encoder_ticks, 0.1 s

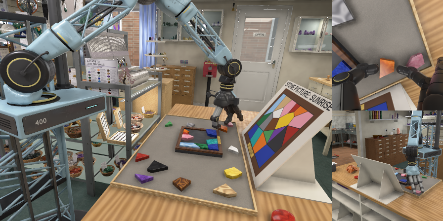R joints -46 48 -3 85 5 46 -31, 616 536 28, 0 3 -100, 33 94 3, 42, tips 0 -34 158, 30 125 157, 0 32 160, -30 124 157. Torso joints 527. Camera 797 -408 383, -44 85 -30, 88 47 4
1528,2595,2012,3018,2102,2566,1699,42,0,-34,158,30,125,157,0,32,160,-30,124,157,527

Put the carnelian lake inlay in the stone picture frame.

1528,2595,2012,3017,2102,2566,1699,39,0,-31,158,30,125,157,0,30,161,-30,125,158,527
